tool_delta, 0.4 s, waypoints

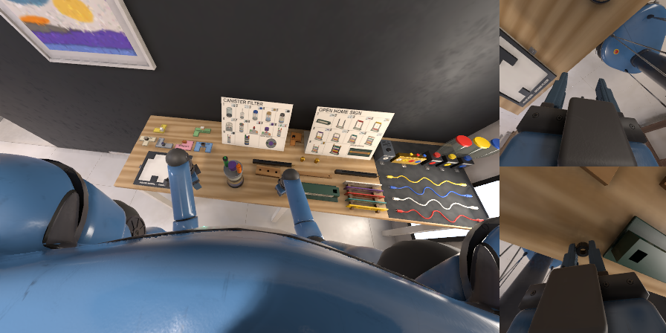R 184 914 307, 0 100 0, 86 0 50, 24. L -261 746 304, 0 100 0, 52 0 -86, 56. Base. Camera 947, 0 89 46, 100 0 0

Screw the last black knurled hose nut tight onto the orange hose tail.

R535492413501500420496 L500500500 B500500500
